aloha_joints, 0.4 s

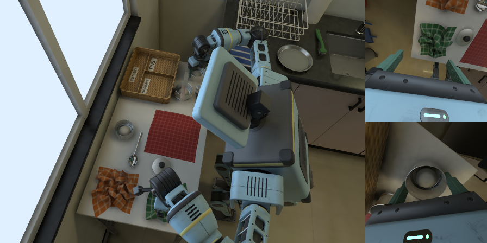R joints 136 89 -100 121 -88 92 -103, 391 -448 33, 0 0 -100, -71 -70 0, 89. L joints 18 124 37 115 127 -90 41, 404 333 227, 0 0 -100, 0 -100 0, 110. Torso joints 312. Base. Camera 369 554 1183, 3 -50 -87, -98 -19 7
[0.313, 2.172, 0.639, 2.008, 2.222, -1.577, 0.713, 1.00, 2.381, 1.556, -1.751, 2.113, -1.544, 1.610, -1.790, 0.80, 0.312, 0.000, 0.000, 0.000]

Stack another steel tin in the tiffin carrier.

[0.314, 2.172, 0.638, 2.008, 2.221, -1.577, 0.713, 1.00, 2.411, 1.549, -1.697, 2.105, -1.500, 1.682, -1.762, 0.75, 0.312, 0.000, 0.000, 0.000]
